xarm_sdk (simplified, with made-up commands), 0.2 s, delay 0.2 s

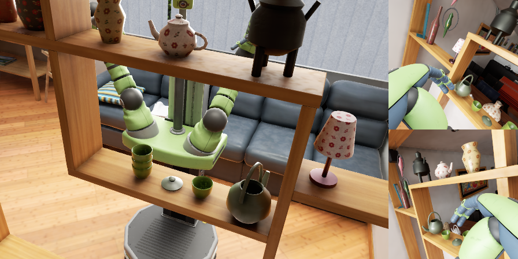R 372 -24 321, -5 78 -63, 86 35 37, 104, tips 15 -19 143, 23 101 144, 6 101 144. L 210 371 335, 72 -38 -58, -50 -87 -4, 118, tips 15 27 141, 23 -110 144, 6 -110 144. Camera 1445 635 721, -81 -29 -51, -38 92 6
right.set_servo_cartesian([371.6, -24.2, 321.2, 149.4, -43.4, 134.5])
right.set_gripper_position(751)
right.move_thumb(15.3, -18.8, 143.0)
right.move_index(23.1, 100.6, 143.8)
right.move_middle(6.1, 100.5, 143.7)
left.set_servo_cartesian([210.4, 371.0, 335.0, -176.0, -54.4, -33.1])
left.set_gripper_position(850)
left.move_thumb(15.1, 27.5, 140.9)
left.move_index(23.2, -110.2, 143.8)
left.move_middle(6.1, -110.3, 143.7)

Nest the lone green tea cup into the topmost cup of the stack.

right.set_servo_cartesian([404.1, 68.2, 271.1, 140.1, -49.9, 134.5])
right.set_gripper_position(690)
right.move_thumb(15.3, -16.6, 142.2)
right.move_index(23.1, 97.4, 143.9)
right.move_middle(6.1, 96.9, 143.7)
left.set_servo_cartesian([210.7, 371.2, 335.0, -176.1, -54.4, -33.0])
